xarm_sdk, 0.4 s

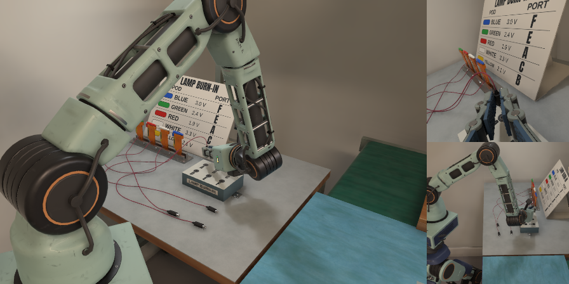R 413 -401 98, 94 3 -34, 3 -100 0, 10. Camera -408 -28 554, 82 -38 -43, -41 -91 2
arm.set_servo_cartesian([412.8, -401.0, 97.9, 179.2, -70.0, 2.5])
arm.set_gripper_position(60)

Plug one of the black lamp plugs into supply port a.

arm.set_servo_cartesian([418.4, -402.6, 92.5, 179.6, -71.3, 1.7])
arm.set_gripper_position(0)
